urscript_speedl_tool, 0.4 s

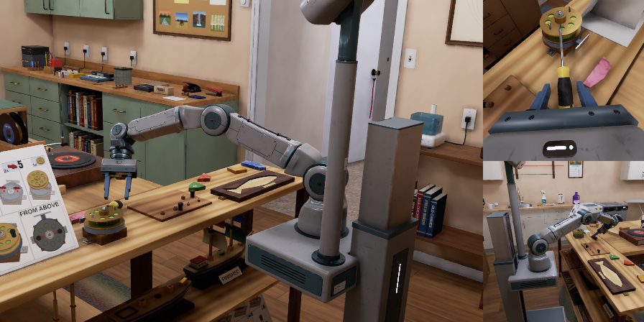R -373 597 1623, 4 71 -70, -100 0 -5, 52. Base. Camera 658, 1 28 96, 100 -4 0

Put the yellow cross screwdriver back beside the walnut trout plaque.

speedl(in_tool([-0.046, 0.005, 0.038, 0.00, -0.06, 0.00]), a=5)
rq_move(134)
set_base([0.000, 0.000, 0.000])
